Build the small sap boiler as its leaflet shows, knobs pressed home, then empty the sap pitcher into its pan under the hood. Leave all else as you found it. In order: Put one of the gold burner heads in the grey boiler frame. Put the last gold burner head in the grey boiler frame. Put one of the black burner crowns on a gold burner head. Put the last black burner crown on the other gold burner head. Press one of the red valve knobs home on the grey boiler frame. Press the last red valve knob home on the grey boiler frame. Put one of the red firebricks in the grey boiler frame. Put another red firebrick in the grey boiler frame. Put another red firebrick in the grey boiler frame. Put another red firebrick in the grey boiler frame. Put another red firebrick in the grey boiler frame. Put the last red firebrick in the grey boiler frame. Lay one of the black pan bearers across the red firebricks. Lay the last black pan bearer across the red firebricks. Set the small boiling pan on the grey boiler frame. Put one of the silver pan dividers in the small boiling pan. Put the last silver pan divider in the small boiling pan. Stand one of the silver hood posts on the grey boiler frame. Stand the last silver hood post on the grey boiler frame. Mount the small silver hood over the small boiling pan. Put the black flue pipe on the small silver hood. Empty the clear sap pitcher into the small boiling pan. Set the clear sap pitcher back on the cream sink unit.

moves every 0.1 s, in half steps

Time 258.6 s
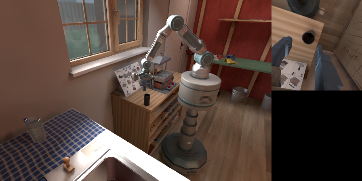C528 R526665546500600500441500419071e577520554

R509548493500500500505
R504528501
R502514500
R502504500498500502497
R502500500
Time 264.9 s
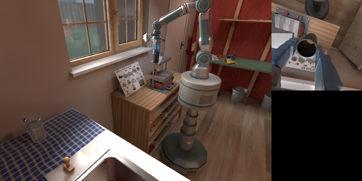C528 R551592605499600499441498419056e632488574

R548468620
R550468620
R551470618
R551470618
R548468620
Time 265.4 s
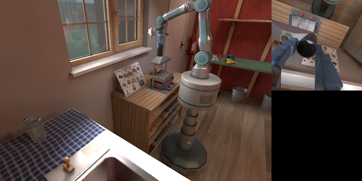C528 R563585637499600499441498419056e634489581

R549468618
R547472611503500496500
R543478599
R528502564
R514528528
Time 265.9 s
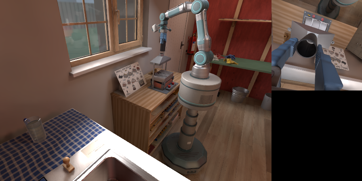C528 R574580663500600499441499419056e632491592

R505530507
R502518500502500500500
hold
hold
hold
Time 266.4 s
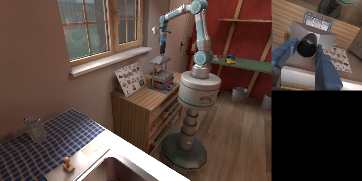C528 R574585664500600500441500419056e631492593

hold
hold
hold
R505498497
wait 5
R503496496
hold
hold
hold
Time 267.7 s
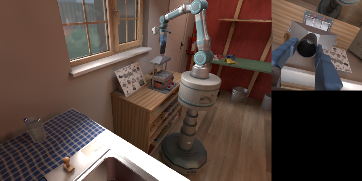C528 R574585664500600500441500419056e631492593

R497500495
R489502494
R491506495
R497508495500500502500
R501510496
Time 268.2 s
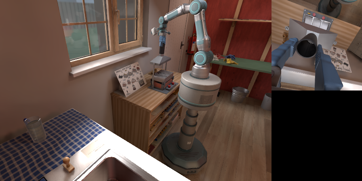C528 R572587663499600500441499419056e630492594

R503510496
R502506498
hold
hold
R505496497
hold
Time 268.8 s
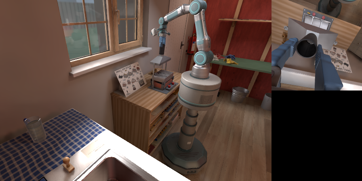C528 R572589663499600500441499419056e630493594

hold
R502508498
R502518498
R502522498
R502518498
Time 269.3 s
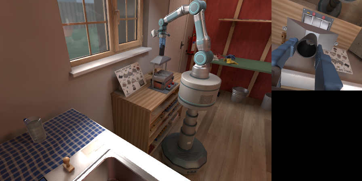C528 R572592663499600499441499419056e629493595

hold
R505500497
hold
hold
hold
R502498498500500500514
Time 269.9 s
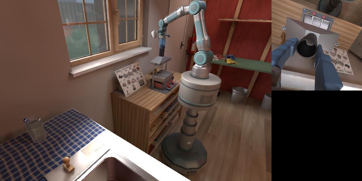C528 R572594663499600500441499419056e629493595

R502498498500500500508
hold
hold
R503496496
R501494494
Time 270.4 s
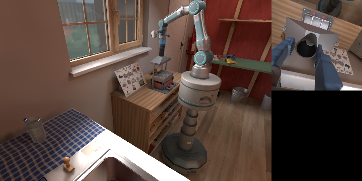C528 R572594663499600500441499419064e629493595

R499490494
R501476494
R503460496500502500503
R505454497500512500500
R502458498500528500510
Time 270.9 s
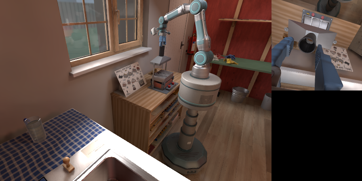C528 R572586663499600500436499423072e630492593

R502470498500548500500
R502480498500564502507
R502486498500572502500
R504486499500572500506
R503486496500570500500
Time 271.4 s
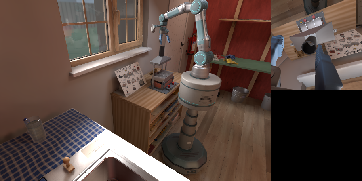C528 R572581663499600500403499474087e631492592

R503486496500566500503
R502488498500552500500
R502492498500536500500
R502496498500520500500
hold
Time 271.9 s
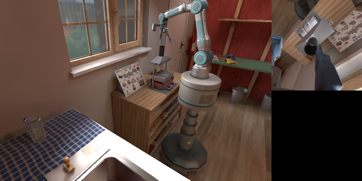C528 R571579663500600500401500511090e631492592

hold
hold
B497502500
B491507500
B484511500
R499496492 B477516500
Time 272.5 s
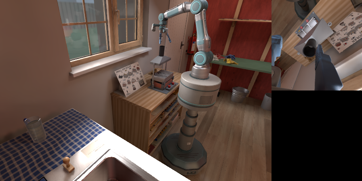C528 R569580659499600500401499511090e629492588

B470520500
B465524501
B460528501
B455532500
B451534500
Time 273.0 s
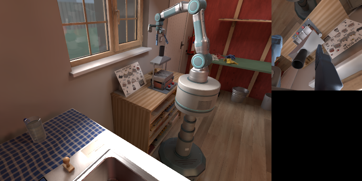C528 R557579638499600500401500510090e617492567

B448536501
B445538501
B442540501
B441541501
B441541500
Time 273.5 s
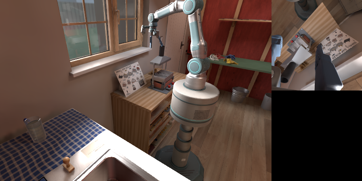C528 R539579606500600500401500510090e599492535

B442540500
B443539501
B445538501
B448536501
B452534500
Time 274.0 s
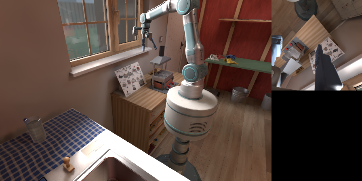C528 R520579573500600500400500510090e581492503

B456531500
B461527500
B466523501
B472520501
B478515500
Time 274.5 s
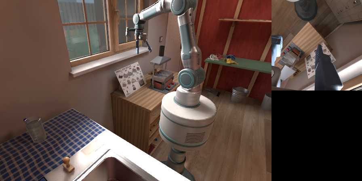C528 R508579552500600500400500510090e569492482

B485510500
B492506500
hold
hold
hold
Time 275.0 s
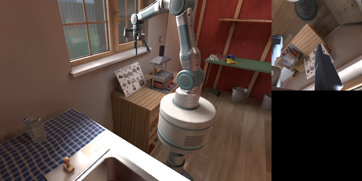C528 R506580548500600500400500510090e566492477

hold
hold
hold
hold
R497512504505486491500
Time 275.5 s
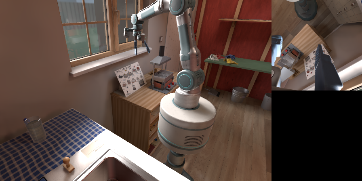C528 R506579548500600500400500510090e566492477

R491526507511470479500
R482540514516454470500
R476544517521444465500
R467542518521440463500
R459534517523438463500
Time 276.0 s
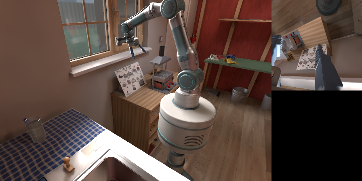C528 R500590552523595519409528469090e553497481

R449530515523438463500
R442526512521438463500
R432524509521436465500
R425520504521436465500
R416516495523438465500
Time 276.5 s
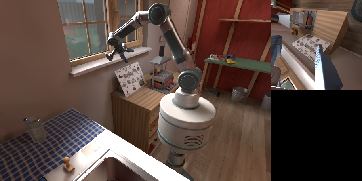C528 R482598556532578554456563436090e537504480

R407516487523438465500
R400516476523436467500
R395514468523438467500
R391514455525438467500
R384516446525438467500
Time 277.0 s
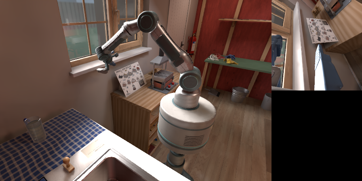C528 R454603549514555583518581444090e521514472

R384518432525438467500
R387520422526440469500
R391522412526442471500
R394522405526444471500
R401524398526446471500
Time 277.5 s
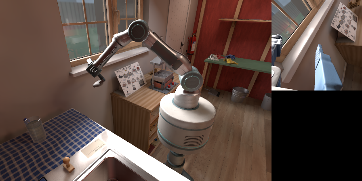C528 R423609528479535591564576486090e509524461

R408526391526446473500
R417528384525448477500
R426530379525450479500
R432532376525452479500
R438534375525454481500
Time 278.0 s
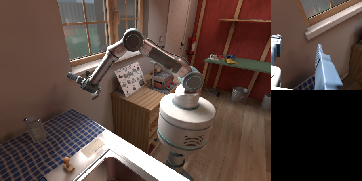C528 R400618497444523580574556536090e501534448

R445536369525454481500
R454538367525454481500
R464540366526456483500
R472542365526458485500
R476542364524458487500
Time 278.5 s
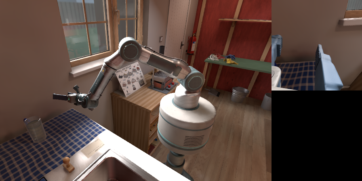C528 R387630461419517557559530575090e498543435

R482540368522458489500
R492540378522462489500
R501538387521464491500
R504536394519468493500
R505534404517470494500
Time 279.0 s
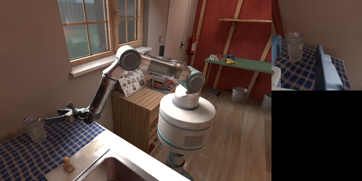C528 R385641428406517530532508595090e497551424

R506526426513476496500
R506518452509484495500
R503506478
R501498494
hold
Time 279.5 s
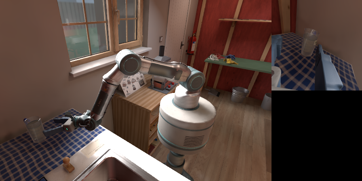C528 R385646416404519519520500598090e497554420

hold
hold
hold
R501496506
hold
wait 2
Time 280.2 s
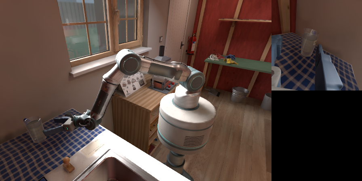C528 R385646416404519519520500598090e497553421

R487510506
R470524512500498500500
R455536518
R447540521
R447536519
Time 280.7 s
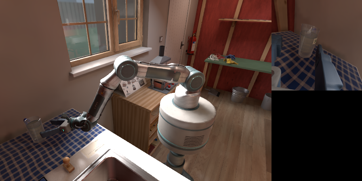C528 R376653419404519519519500598090e493564424

R449526515
R452516512
R452512512
R452510510
R457508506
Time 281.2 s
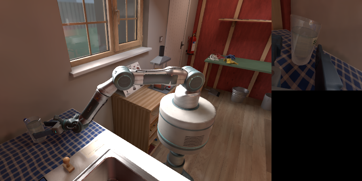C528 R361659423404519519519500598090e489579427

R465504503
R478500499
R490498499
hold
hold
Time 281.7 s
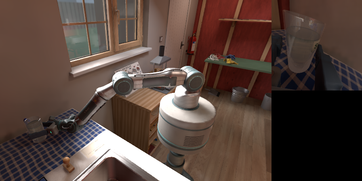C528 R355660423404519518519500598090e488586428

hold
R502496500500500500460
R502496500500500500460
R504496501500500500460
R504498503500500500490
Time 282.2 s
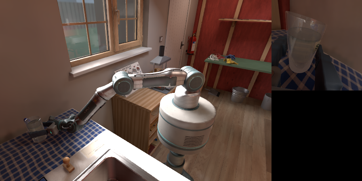C528 R355660423403519518519500598078e488585428

R504494503500500500490
R504476503500500500490
R502452500
R500428500
R504422501
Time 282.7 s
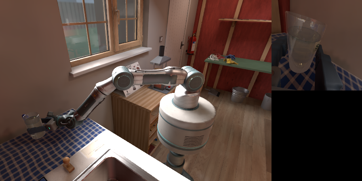C528 R355651423404519518518499598078e489578429

R504430501
R502446500
R502470500
hold
hold
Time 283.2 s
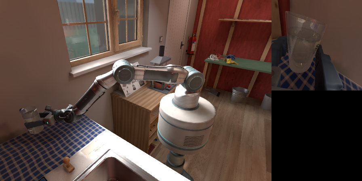C528 R355642423404519518519499598078e490569429

hold
R502494500498500502500
R513492510498502502500
R528492528498506502500
R551490553498510502500
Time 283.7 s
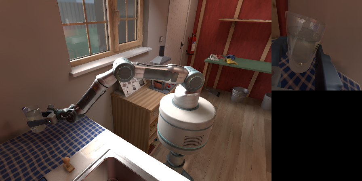C528 R359642427404519521521500598078e490566429

R572492576498514502500
R586492594498518502500
R593494605500522500500
R596494612500524500500
R596496612498524502500
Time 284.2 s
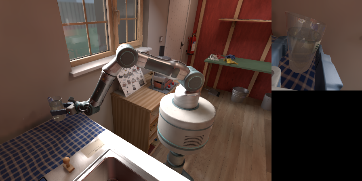C528 R383641453409519537537500593078e494550437

R595496614498524502500
R595496614500524500500
R595496614500524500500
R595498616500526502500
R597498614500526502500
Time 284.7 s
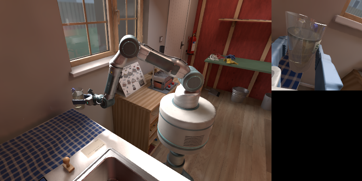C528 R408641484418519555556501583078e497541448

R598498612500526500500
R600498611500528500500
R602498611500530502500
R606498609500530502500
R609498606500530500500
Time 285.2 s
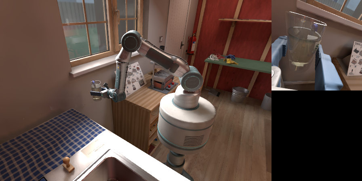C528 R435641513434519573574500567078e500537462

R611498602500530500500
R612498598500530502500
R616498597500532502500
R621500593500534502500
R623500587500532502500
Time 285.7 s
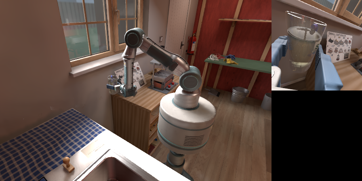C528 R466642539457519588590501544078e504535477

R626500584500532500500
R631498578500534500500
R633498575500534500500
R636498569502534502500
R638500565502534502500
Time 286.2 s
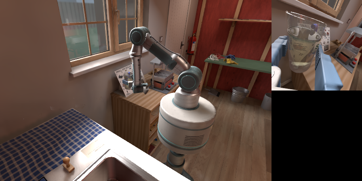C528 R500642560484519597599501516078e512535494

R639500559500534500500
R642498556500534500500
R642498552500534502500
R645500548500532502500
R645500544502530500500
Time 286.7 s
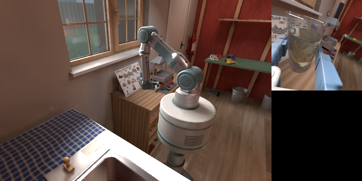C528 R537642574513520597599500486078e525535512

R646500540502530500500
R644500540500530500500
R644500542500530500500
R643502546500528502500
R640502551502524502500
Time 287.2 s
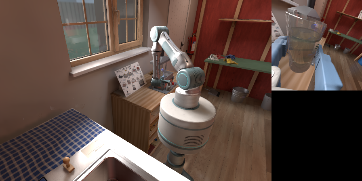C528 R575644587538520590592500462078e547536530

R638502557502522500500
R633502564500520500500
R623504573500516502500
R616508582502512502500
R604510585
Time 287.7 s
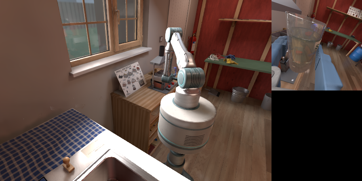C528 R608646607551519584586500448078e574539540

R586510582502504500500
R568506578
R553506574500498502500
R545508571500496502500
R543510570502496500500
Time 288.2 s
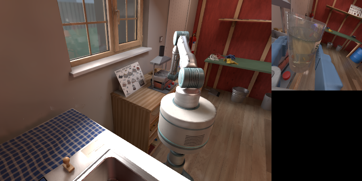C528 R625650628551520584586499448078e590546544

R535508565502496500500
R527504552
R516500532
R504496513502498502500
hold
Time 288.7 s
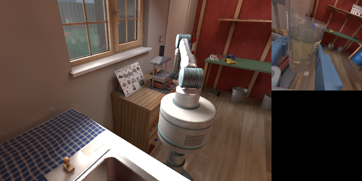C528 R630652638549519585587500450078e596551547

R498494498
hold
hold
hold
R495494495
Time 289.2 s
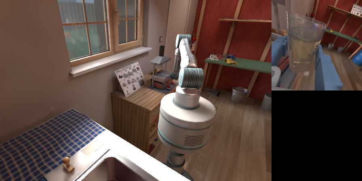C528 R630652638549520585587500450078e596551547

R493496493
R495496495504500501500
hold
hold
R492490503494500487500
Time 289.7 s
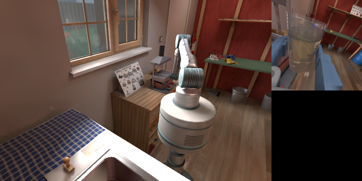C528 R630652638549519585587499450078e595552547

R481484505485500474500
R474482511482500469500
R472482510482500467500
R474486511483500465500
R477488509484500468500
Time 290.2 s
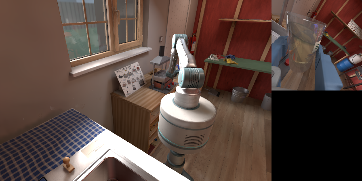C528 R624649642555518582581463454078e589551547

R485492504486500470500
R492494501487500474500
R498498498489500480500
R501496496492500487500
R501494496495500489500
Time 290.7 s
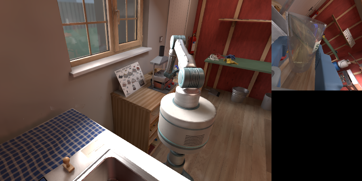C528 R622649642558516580571442460078e586553548

R500494498495500489500
R500496498495500489500
R500494498495500489500
R499494496495500489500
R499494496495500489500
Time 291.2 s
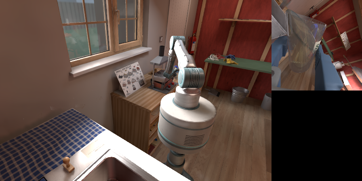C528 R623649642560514579564433463078e585554548

R498494498496500487500
R498494498496500487500
R498494498493500489500
R498492498493500489500
R498492498495500489500
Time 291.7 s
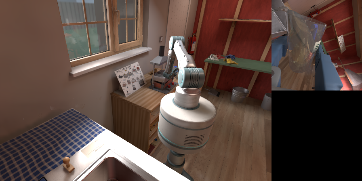C528 R623649642561512578556424468078e585555548

R496494497495500489500
R496494499495500489500
R496492499495500489500
R498492498493500489500
R498492498494500487500
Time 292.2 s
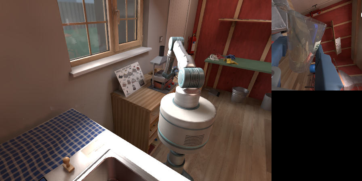C528 R622648642563511577547416473078e584556549

R496492499496500487500
R496492499495500489500
R496490499493500489500
R496488499493500489500
R494488499495500489500
